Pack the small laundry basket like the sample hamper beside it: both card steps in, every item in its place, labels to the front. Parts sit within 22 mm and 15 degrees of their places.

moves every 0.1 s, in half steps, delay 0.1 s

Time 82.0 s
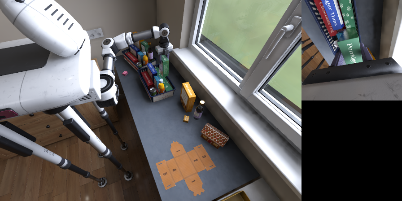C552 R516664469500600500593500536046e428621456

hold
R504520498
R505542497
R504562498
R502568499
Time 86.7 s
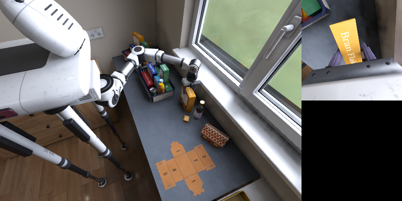C552 R558694417500600500598500520057e474632449

hold
hold
R500500500500500500497
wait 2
R501476502500500500494
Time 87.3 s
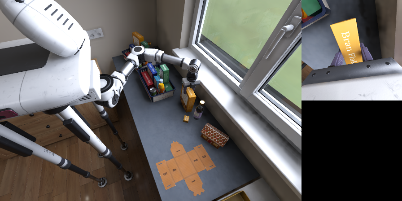C552 R558695417500600500598500520047e474632449

R500448504
R496418511
R491400519
R489396534501498497500
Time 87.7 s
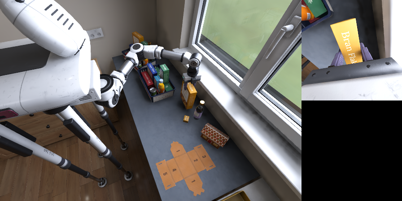C552 R558682419499600500598501520047e473628448

R485402549
R481414562500498500500
R479424572500496500500
R477434582500496500500
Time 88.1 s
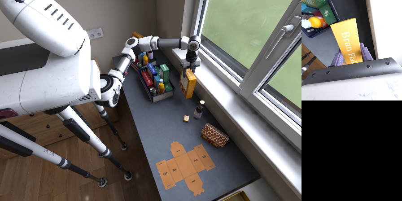C552 R554663430500600500598500522047e468618449

R473442588500496500500
R472448591500496500500
R472448591502496499500
R469446590502496499500
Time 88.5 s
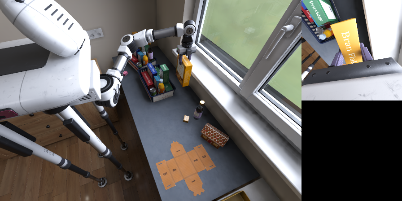C552 R548651449500600499597500525047e462614450

R467446589500494500500
R462446589500494500500
R459448586502496499500
R452448582502496499500
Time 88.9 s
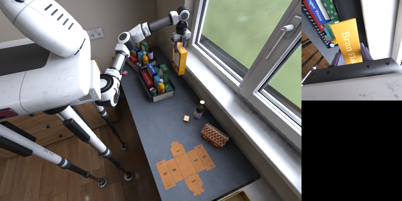C552 R541640468500600499596500529047e458610449

R448446577502496499500
R441446572500496500500
R434448566501496502500
R425452562502494499500
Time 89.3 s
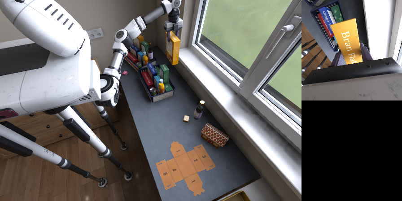C552 R529629484500600499595500531047e455605448

R417462554502494499500
R417492550500496500500
R424528545
R446566532500498500500
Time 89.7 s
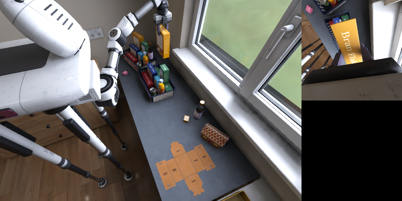C552 R512624495500600500594500535047e446603449

R470590516500498500500
R487604506
R496602502
R500584500
